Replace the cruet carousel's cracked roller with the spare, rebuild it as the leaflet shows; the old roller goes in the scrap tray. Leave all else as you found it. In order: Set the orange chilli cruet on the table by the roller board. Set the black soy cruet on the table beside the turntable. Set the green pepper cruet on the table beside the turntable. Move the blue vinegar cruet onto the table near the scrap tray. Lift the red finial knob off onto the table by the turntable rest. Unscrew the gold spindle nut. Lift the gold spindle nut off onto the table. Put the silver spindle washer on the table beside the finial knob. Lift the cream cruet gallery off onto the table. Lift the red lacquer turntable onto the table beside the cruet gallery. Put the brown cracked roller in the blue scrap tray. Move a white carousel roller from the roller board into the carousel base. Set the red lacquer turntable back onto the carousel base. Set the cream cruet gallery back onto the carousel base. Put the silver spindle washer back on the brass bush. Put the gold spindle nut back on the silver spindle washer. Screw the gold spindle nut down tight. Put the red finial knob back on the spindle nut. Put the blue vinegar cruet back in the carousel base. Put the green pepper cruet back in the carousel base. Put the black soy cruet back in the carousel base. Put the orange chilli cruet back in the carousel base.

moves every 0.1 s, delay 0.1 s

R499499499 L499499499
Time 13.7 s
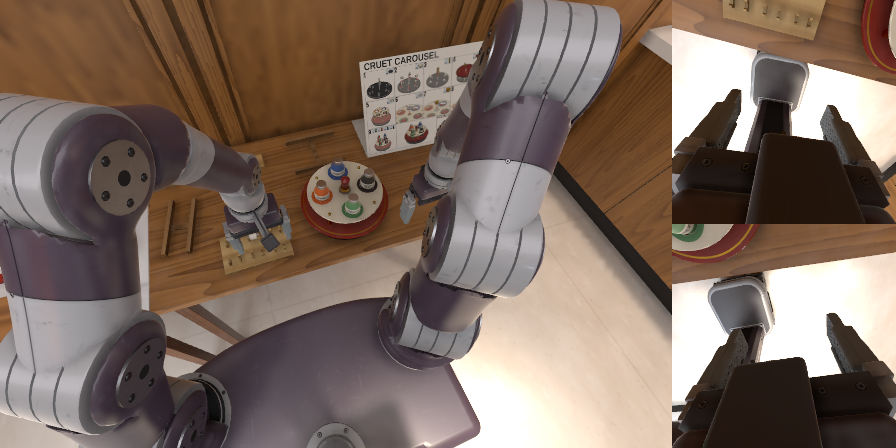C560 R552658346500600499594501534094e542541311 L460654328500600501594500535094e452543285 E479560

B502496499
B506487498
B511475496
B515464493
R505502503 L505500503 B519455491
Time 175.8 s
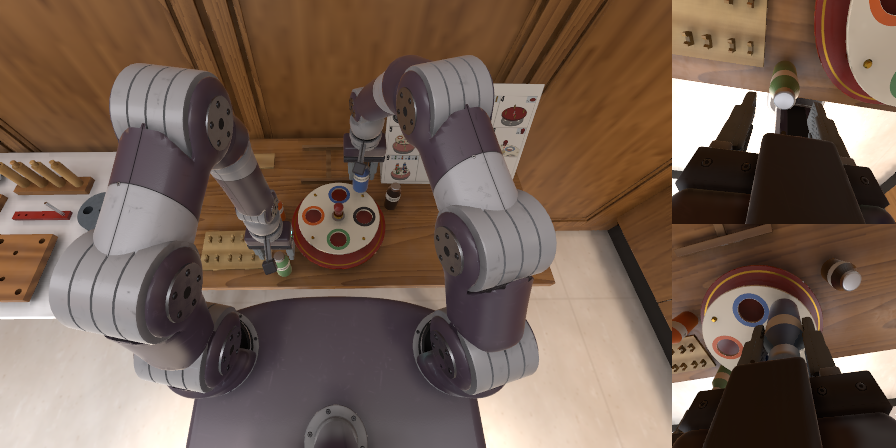C562 R510668372501600500600499499041e525566322 L463682325500600500600500499062e461557309 E500562

R475514498
hold
hold
R501499498500500501500
R500499499
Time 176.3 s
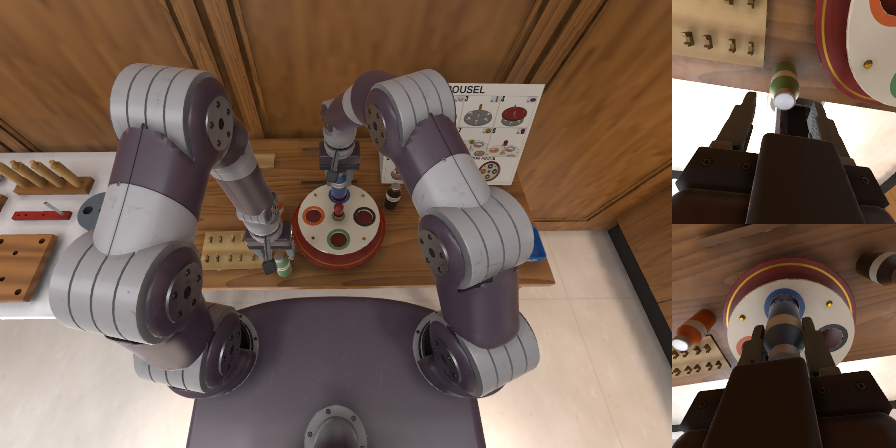C562 R503672372500600500600500499041e522569323 L463682325500600500600500499062e461557308 E500562

hold
hold
hold
R502498499
hold
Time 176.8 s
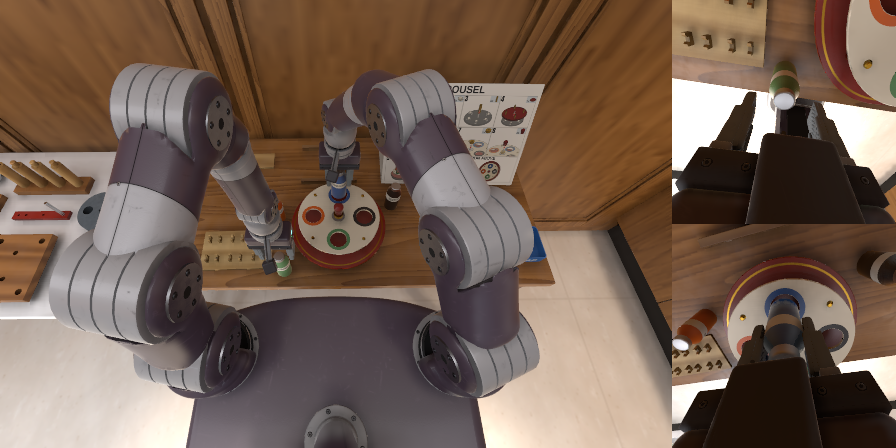C562 R504672372500600500600500499041e522569323 L463682325500600500600500499062e461556308 E500562

R501499499
hold
hold
hold
R501506498
R501515498 L501502499
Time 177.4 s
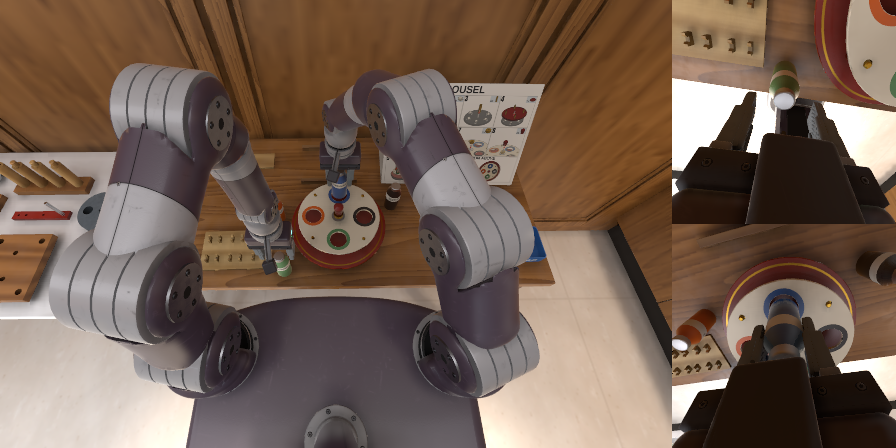C562 R504674372500600500600500499041e522570323 L463682325500600500600500499062e461557309 E500562

R500525499 L501514499
R500531499 L500527500
R500523499e498512506 L500532500e502530513
R501511499 L501531499
L501519498
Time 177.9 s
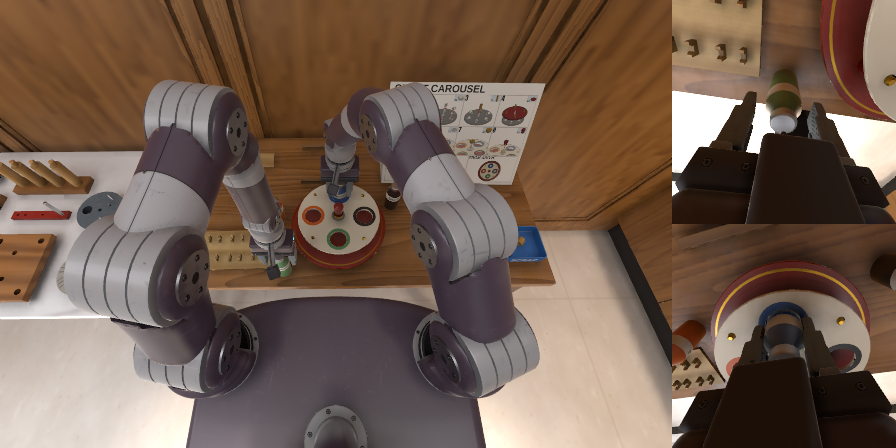C562 R504685371500600500600500499041e520577327 L463694325500600499600500499062e462568315 E500562

L500507498
R500499498
hold
L501499500
R501499499500500500521 L501499500500499500474
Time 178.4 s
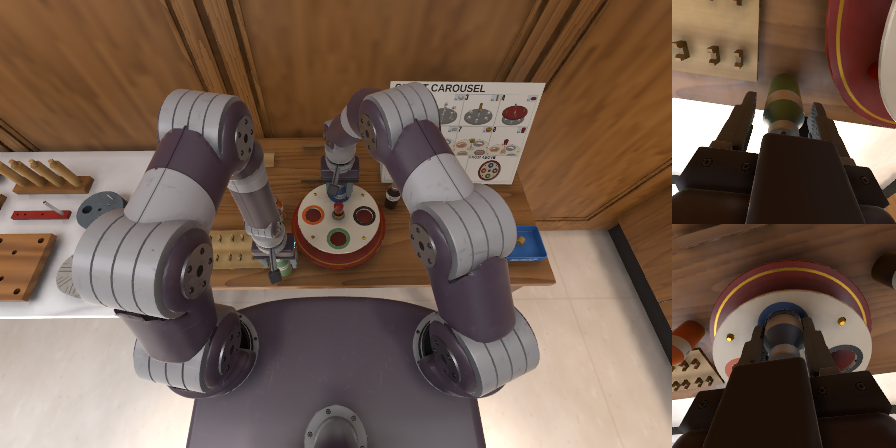C562 R504685371500600500600500499041e520577327 L463696325500600500600500499062e462570316 E500562

hold
hold
R500499499
hold
hold
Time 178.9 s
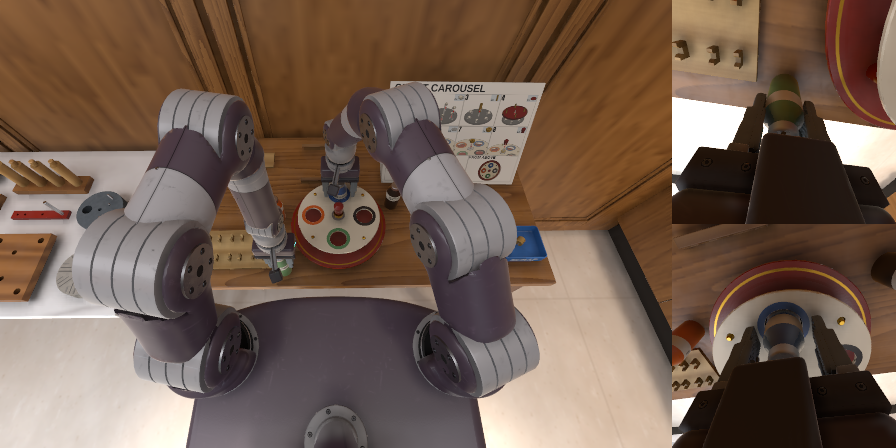C562 R504685371500600500600500499062e520577327 L463696325500600500600500500041e462570316 E500562

R500496499 L500496499
R500477499 L500479499
R501456499 L501461499
R502446498 L503453499
R506450498 L506455500
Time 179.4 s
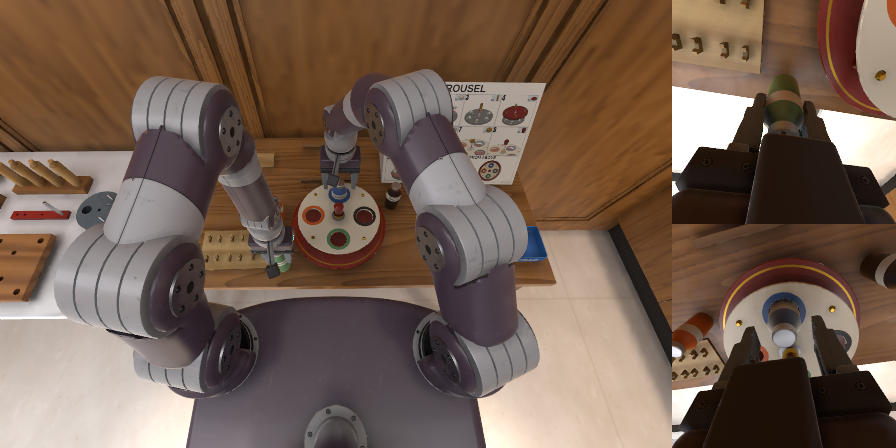C562 R504670371500600501600500499062e522567322 L464683325500600500600500500041e461558308 E500562

R522470502 L518464506
R539493506 L532473512
R547512507 L540483515
R548522506 L544491516
R545527505 L545496515
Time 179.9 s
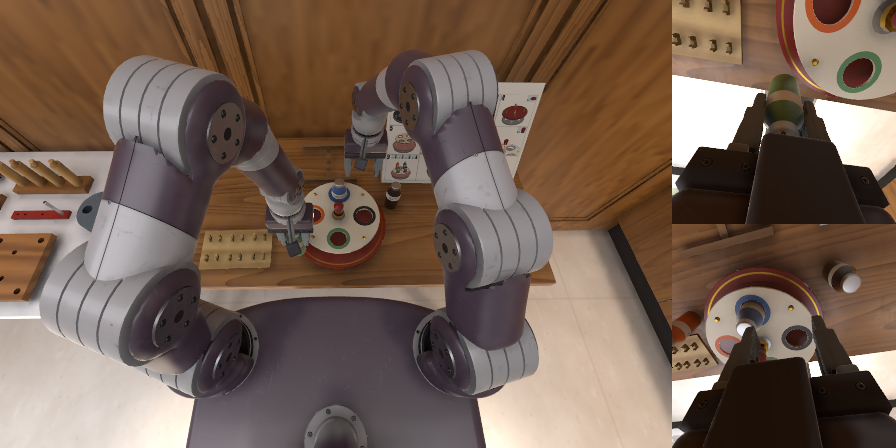C562 R523668374499600500600501499062e533564323 L480670331499600499600501500041e468551301 E500562

R544527504 L545498515
R544527504 L544501514
R541526504 L540503513
R526516502 L525503508
L509501502
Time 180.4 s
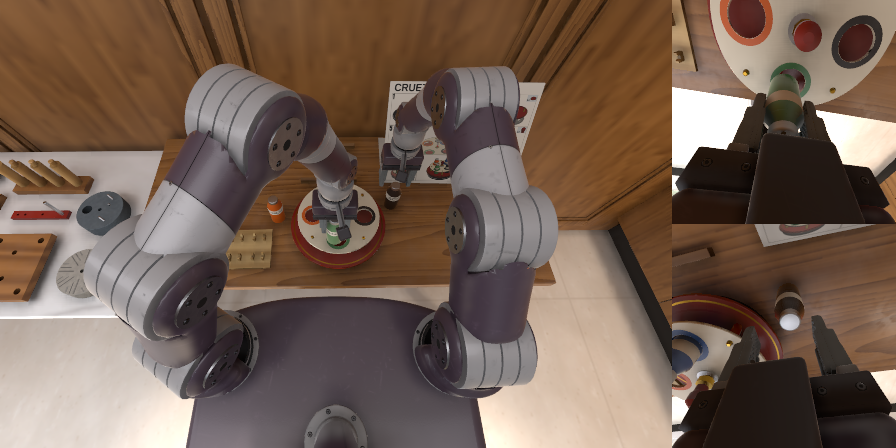C562 R543681376499600500600501499062e543572329 L501671338500600499600500500041e479556305 E500562

R500499499 L500499499
hold
R499499499
hold
hold
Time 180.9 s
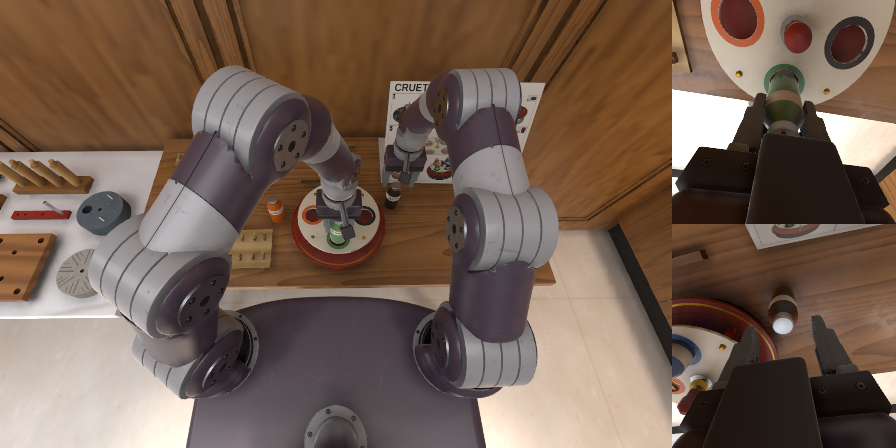C562 R544681376500600500600500499062e544573329 L501671338500600500600500500041e479556305 E500562

R499499499 L500499500
R498499499
hold
hold
hold
L500501498
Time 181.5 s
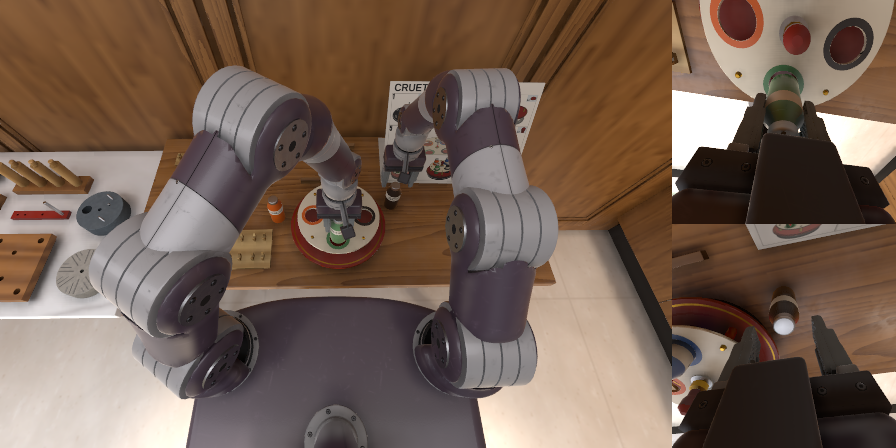C562 R543681376500600500600500499062e544573330 L501671338500600500600500500041e480556305 E500562

L500504498501500500500
L499507499
R500501499 L499511499
R500513499 L500521499
R500526499 L500529499
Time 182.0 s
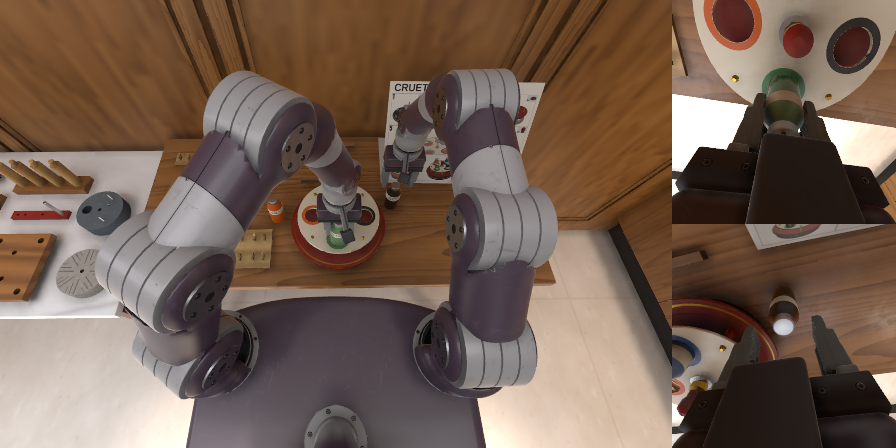C562 R544684376500600500600500499062e544574331 L501678338500600500600500500041e482561308 E500562

R500532500 L499523499
R500530500 L499510499
R499518498
R499507498501500499500 L499499498
hold
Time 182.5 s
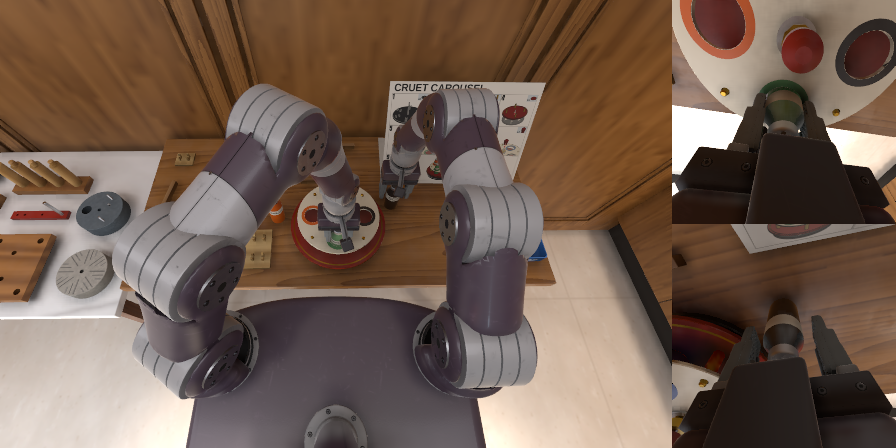C562 R543696376500600500600500499062e544584334 L501685338500600500600500500041e483565311 E500562

hold
hold
R500499499500500500474 L500500499500500500521
hold
L500499499
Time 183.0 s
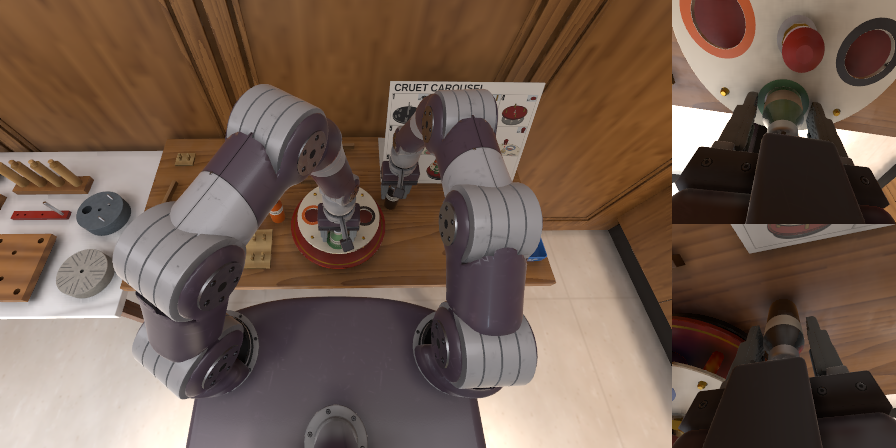C562 R544697376500600500600500499042e544584334 L501685338500600500600500500062e484566311 E500562

hold
L499487499
R499499499500500500494 L499465499
R499488499 L499450499
R499468499 L498447500
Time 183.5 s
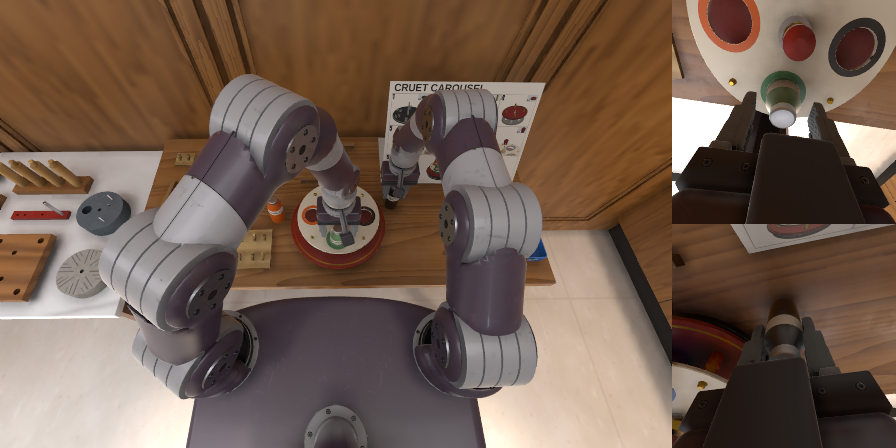C562 R543693376500600500600500499041e543582333 L501669338501600501600499500062e480557305 E500562

R498453498 L488458506
R496449496 L472478516
R489456490 L461498523
R478467479 L457513526
R470479470 L457520525
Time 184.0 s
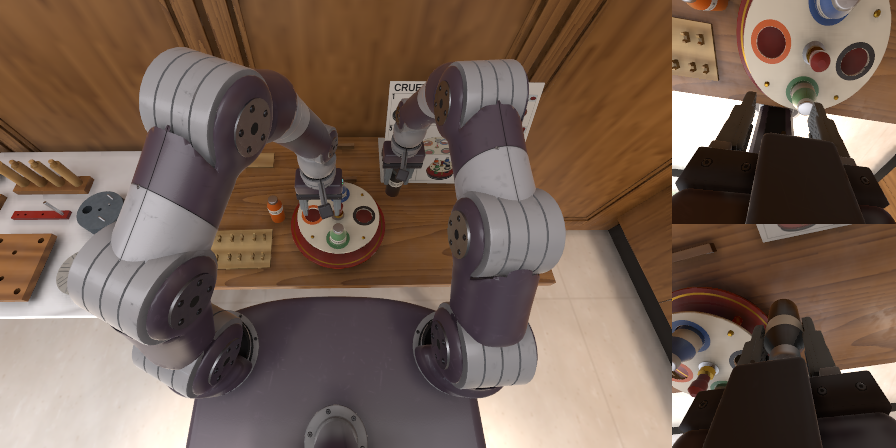C562 R537671370501600501600499499041e541564324 L484665349501600500600499500062e469552306 E500562

R466488466 L458522524
R465497465 L459522524
R465503465 L459522524
R474504473 L459523525
R488501486 L458523525
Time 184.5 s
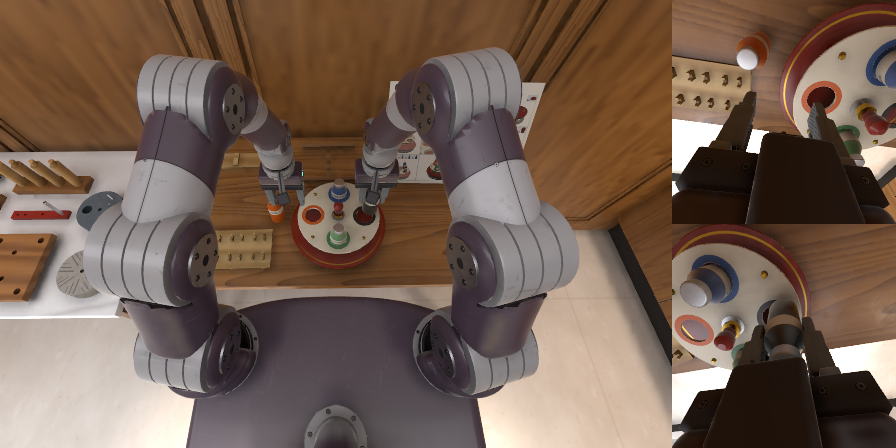C562 R522671355501600501600499499041e531558315 L464676362501600500600499500062e459563320 E500562

R497499496 L468517519
L485508508
hold
L500499498
hold
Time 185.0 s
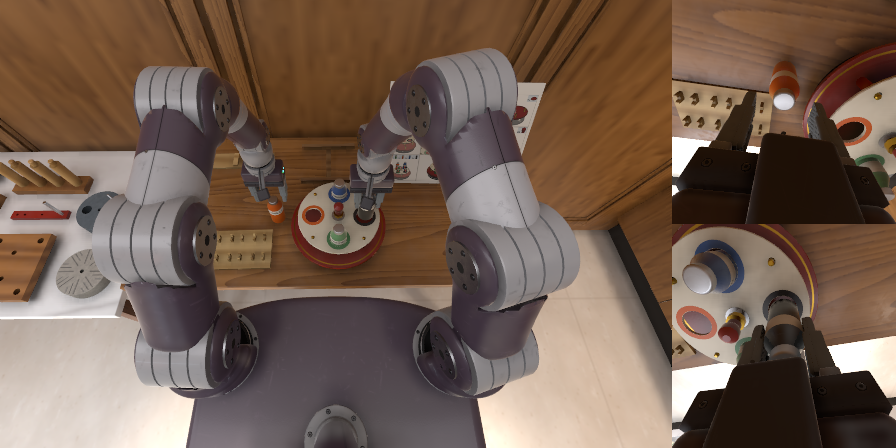C562 R521671354501600500600499499041e531558315 L455681366500600500600500500062e454568324 E500562

hold
R499501500
R498504499500500501500
R499508498
R500512498 L500501499
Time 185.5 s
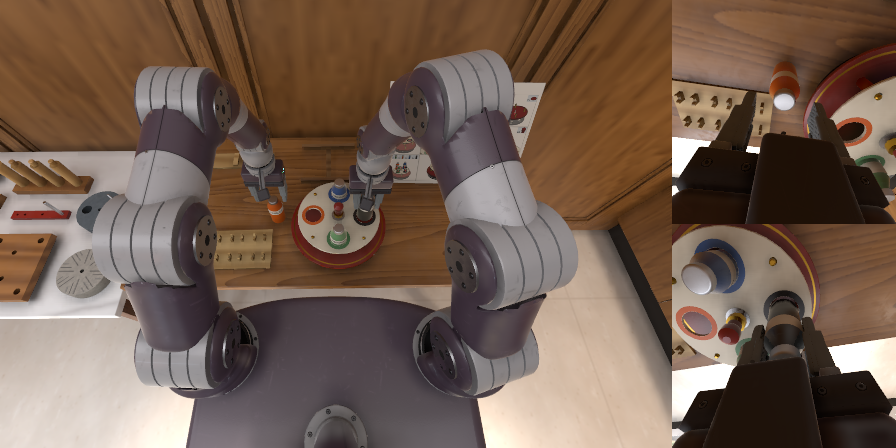C562 R520674354500600500600500499041e531559316 L455681366500600500600500500062e454568324 E500562

R500522499 L501513500500501500500
R500530499 L501526501
R500523499 L500532500
R500510500 L500530499
L500519498
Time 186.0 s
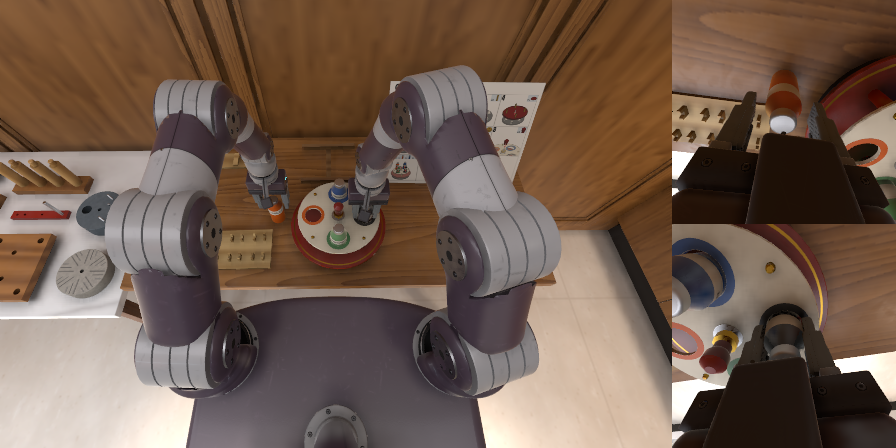C562 R520685353500600500600500499041e529567320 L456694367500600500600500499062e455578329 E500562

R501499498 L501507498
L501501499
hold
hold
R500500499500500500521 L500499499500500500474
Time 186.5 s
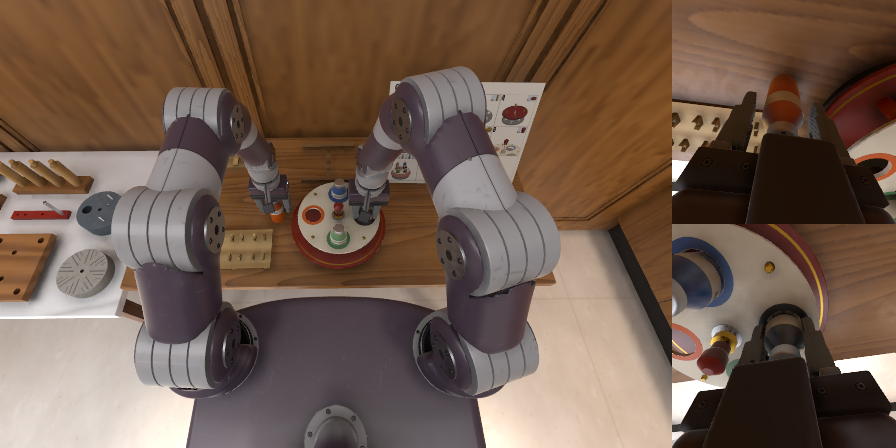C562 R520685354500600500600500499041e529567321 L456696367500600500600500499062e455580330 E500562

L500499499
hold
hold
R500496499 L500496499
R500478499 L500479499500500500495
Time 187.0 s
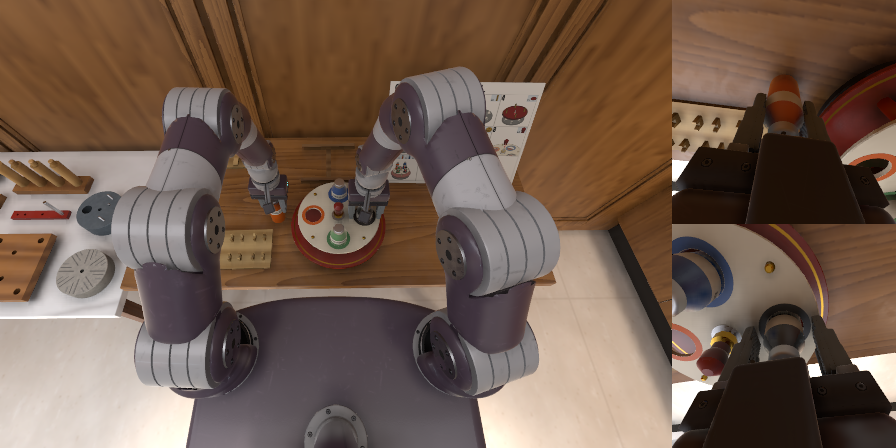C562 R520685354500600500600500499062e529567321 L456696367500600500600500499041e455579330 E500562

R501459499 L501460499500500500504
R502451498 L503452498
R505452496 L506453497
R519463491 L518462493
R533476487 L532474488
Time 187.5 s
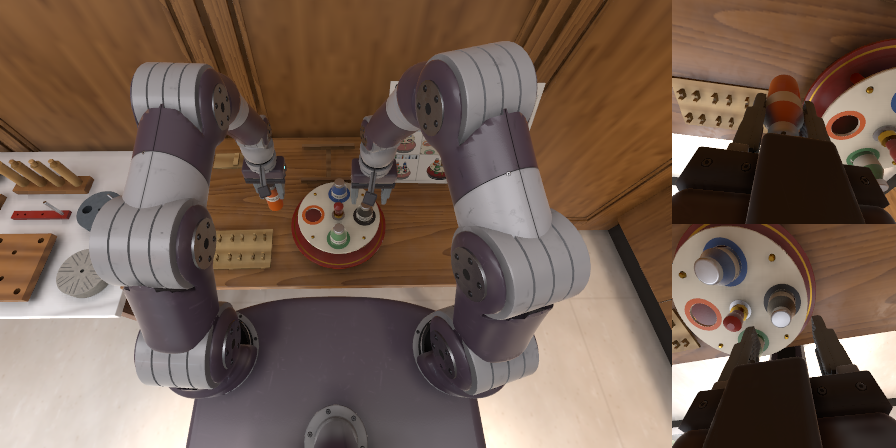C562 R524663352500600501600500499062e535551309 L459674366500600501600500499041e457563321 E500562

R542488483 L541485485
R546499480 L544494483
R546504480 L544499482
R546505481 L540499483
R545506480 L525499489
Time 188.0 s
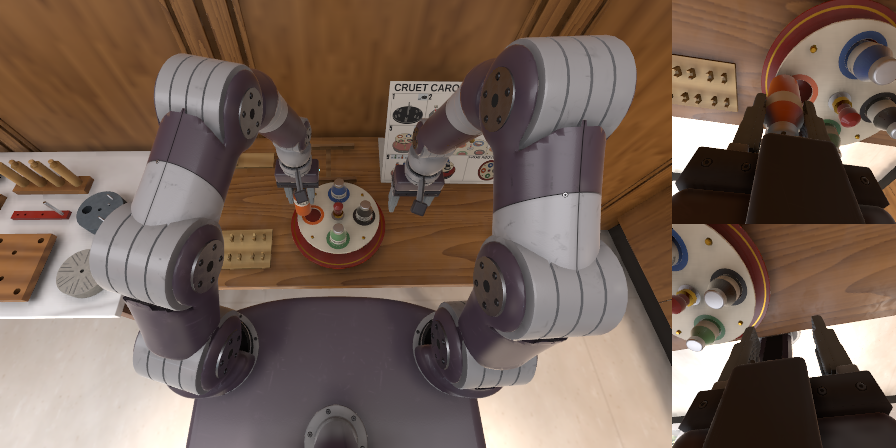C562 R549662341498600500600502500062e546547303 L483671357499600500600501499041e469559315 E500562

R542506481500500498500
R525503488
R508500495
hold
hold
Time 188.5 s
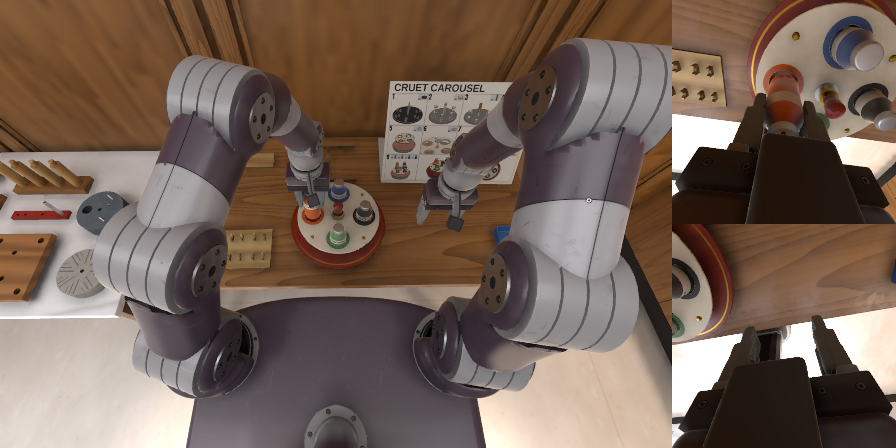C562 R559663337500600500600500500062e552546301 L484671356500600500600500499041e470559315 E500562

hold
hold
hold
L500498498
hold
hold
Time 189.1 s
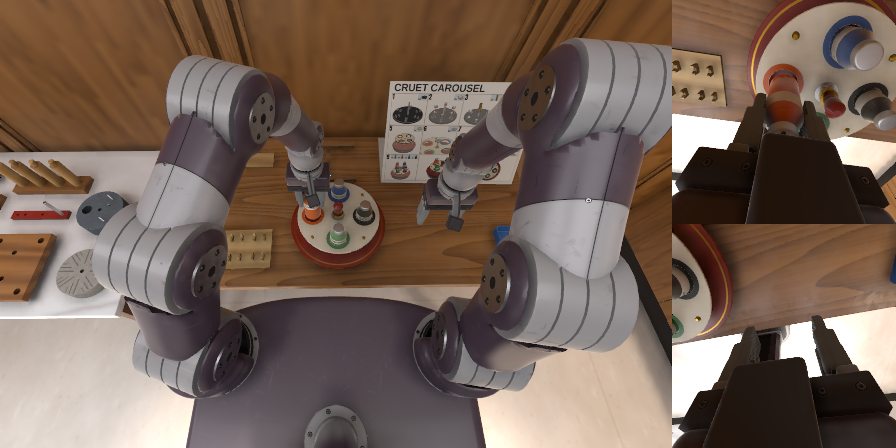C562 R558663337500600500600500500062e552546301 L484671356500600500600500499041e470559315 E500562

hold
L499501500
L498504501
L499508500
L499512499
L499522499
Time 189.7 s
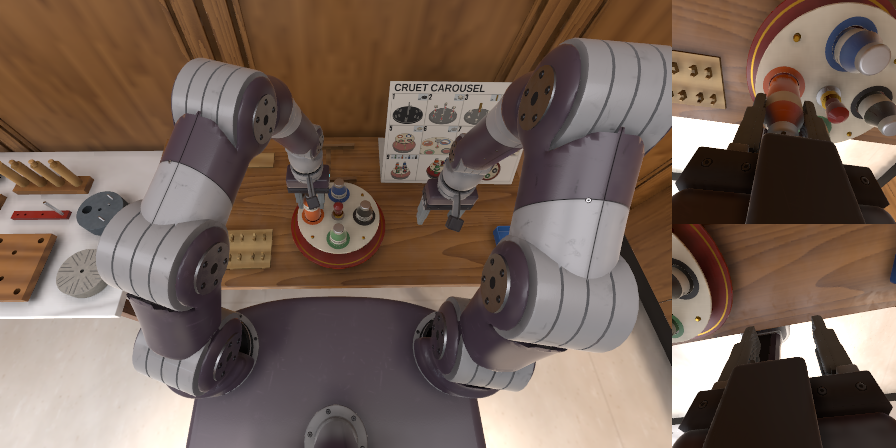C562 R558663337500600500600500500062e552546301 L484676356500600500600500499041e470562317 E500562

L500530499
L500523499
L500510499
L499502499
L499500499500500500521
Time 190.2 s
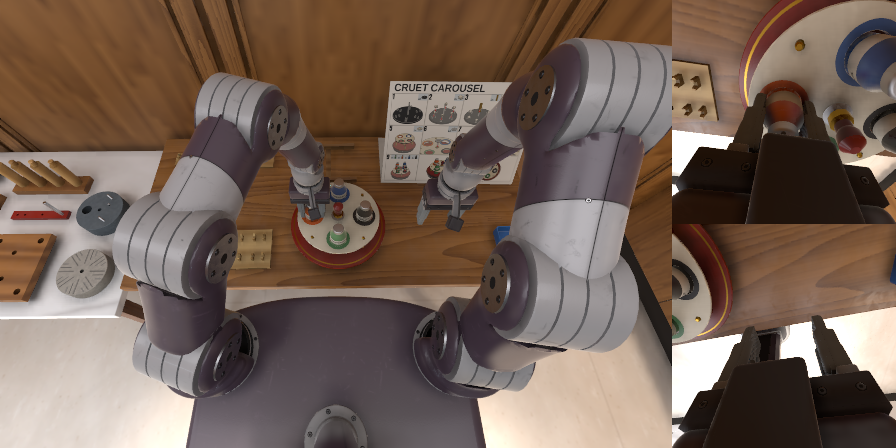C562 R558663337500600500600500500062e552546301 L484685356500600500600500499041e472569321 E500562

hold
hold
hold
L500495499
L500477499
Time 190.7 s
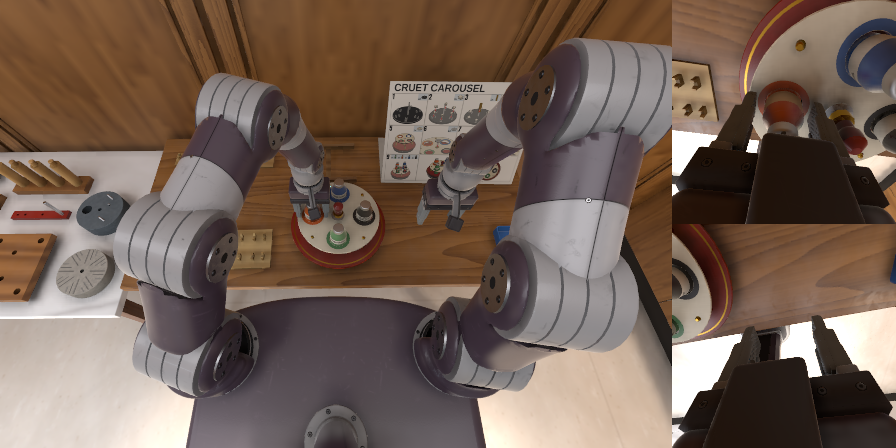C562 R558663337500600500600500500062e552546301 L484684356500600500600500499062e472568321 E500562

L499457499
L498448498
L495449496
L481461490
L466475484
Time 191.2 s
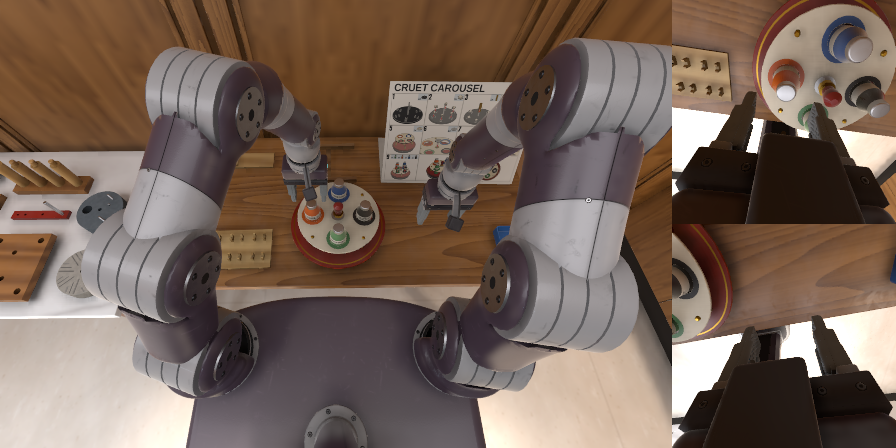C562 R558663337500600500600500500062e552547302 L480660355500600501600500499062e466552309 E500562

L457490479
L454502477
L452507476
L453508476
L454509476
